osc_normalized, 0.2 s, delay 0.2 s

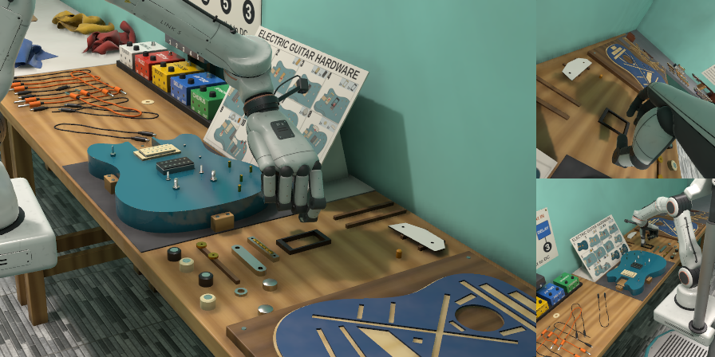R 570 -328 850, 0 -2 -100, 10 -100 2, 28, tips 24 32 155, 23 101 156, 9 62 105, -14 57 93, -31 55 85. Base. Camera -66 -1515 1520, 40 82 -41, 90 -43 2

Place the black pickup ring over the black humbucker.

[-0.003, -0.016, -0.061, 0.000, 0.000, 0.000, 0.59, 0.000, 0.000, 0.000, 0.000, 0.000, 0.000, 0.000, 0.000, 0.000, 0.000, 0.000, 0.000, 0.000, 0.000, 0.000, 0.000, 0.000, 0.000]
